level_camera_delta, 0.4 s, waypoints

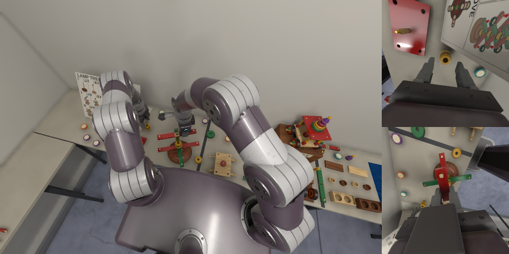R -30 666 359, 0 100 0, 20 0 -98, 21. L -281 831 515, 0 100 0, 25 0 97, 53. Base. Camera 916, 0 86 50, 100 0 0

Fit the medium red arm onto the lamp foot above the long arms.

R500525501500500500492 L500500500 B500500500
